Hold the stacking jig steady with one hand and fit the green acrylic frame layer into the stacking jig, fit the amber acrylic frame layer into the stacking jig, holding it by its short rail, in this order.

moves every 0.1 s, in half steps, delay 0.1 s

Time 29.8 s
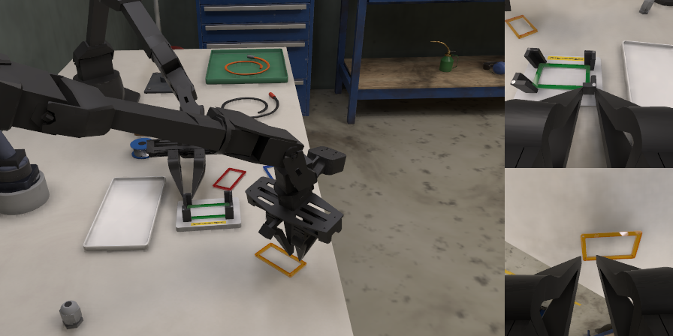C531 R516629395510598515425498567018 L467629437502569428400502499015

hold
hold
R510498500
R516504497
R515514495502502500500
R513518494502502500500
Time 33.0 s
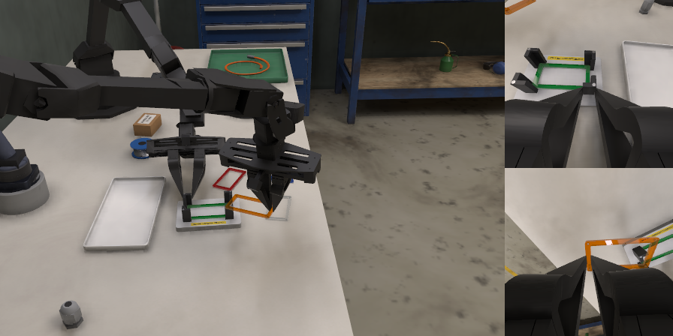C531 R505616412503598518406497534005 L467629437502569428400502499015

R431504574500454502500
R433504572502454502500
R434502569504456499500
R445502562506462497500
R456504554506468497500
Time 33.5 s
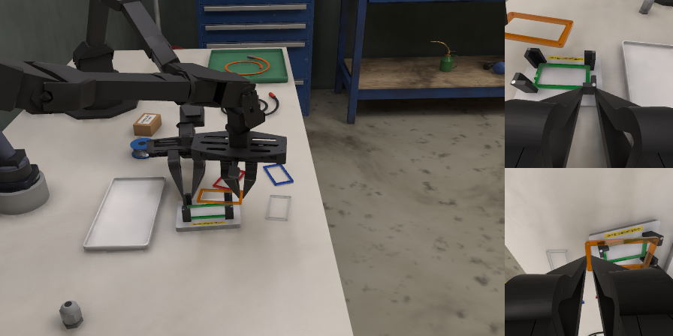C531 R492619425496598517400496503005 L467629437502569428400502499015

R473504545507476495500
R485502535
R496496527507492495500
R501492518
hold
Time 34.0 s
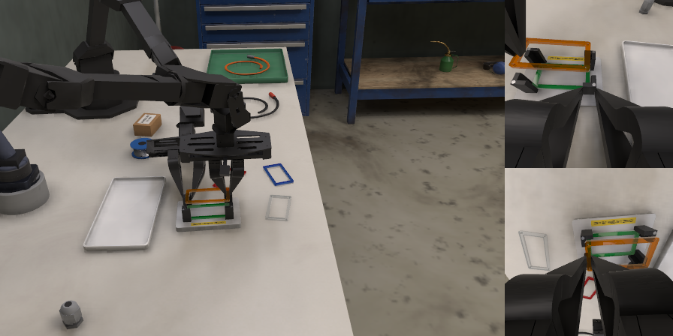C531 R487622430495598518401497490005 L467629437502569428400502499015

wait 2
R502492514504498497500
R501498516
R501500516
R503498516504498497500
hold
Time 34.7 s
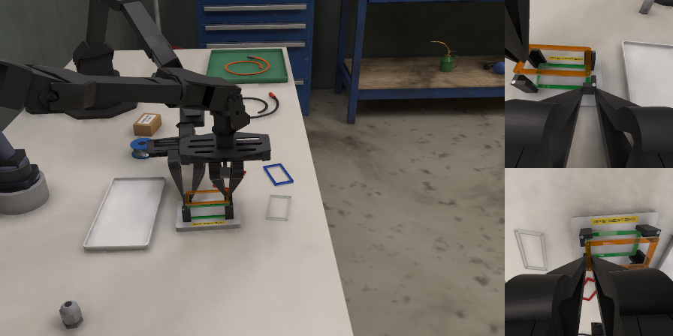C531 R487623431495598518401497490005 L467629437502569428400502499015

hold
R504488512
hold
hold
R504490510504500497500
R506492509502500498500
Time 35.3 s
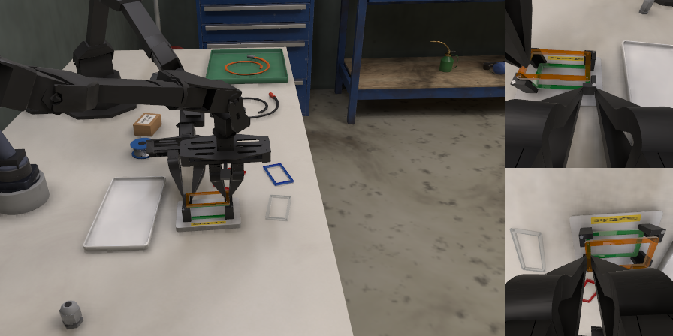C531 R487624432494598518401496489005 L467629437502569428400502499015

R506498509
R505504507500500498500
R505510507
R505516507
R503526506498502498500
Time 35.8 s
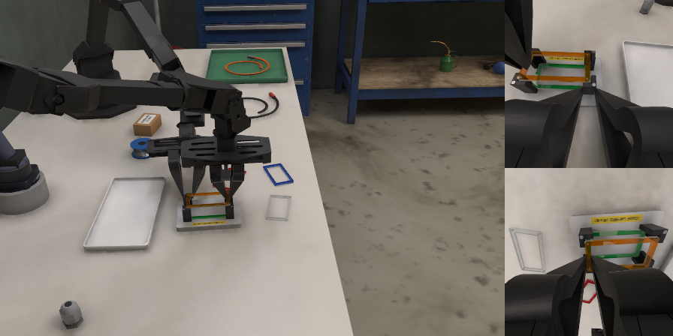C531 R487625432495598517401496489005 L467629437502569428400502499015

R505526505
R503512506500500498500
R503504506
hold
hold
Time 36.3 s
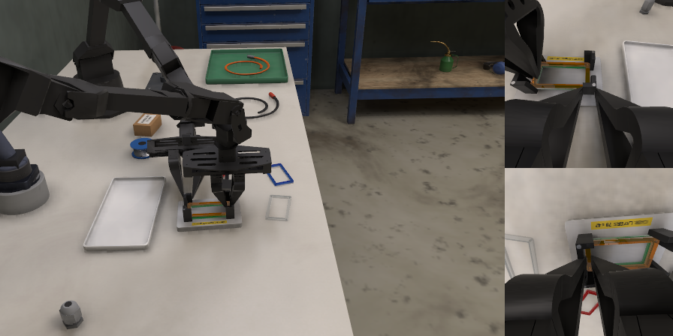C531 R487630432494599515401495489005 L467629437502569428400502499015

hold
R505496503502500498509
R504502499
R504502499502500500500
R504502499500500500509
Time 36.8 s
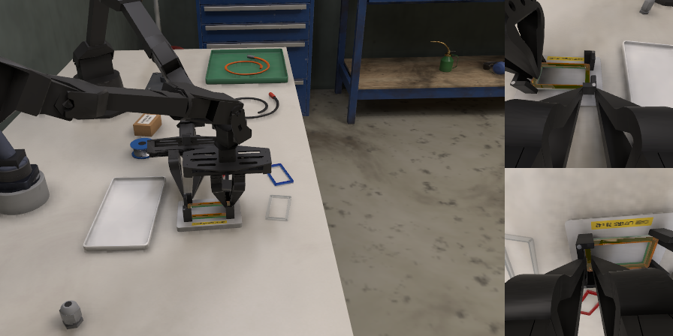C531 R487630432494599515401496489005 L467629437502569428400502499015

hold
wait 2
R504502499500502500510
R504502499500502500507
hold
hold
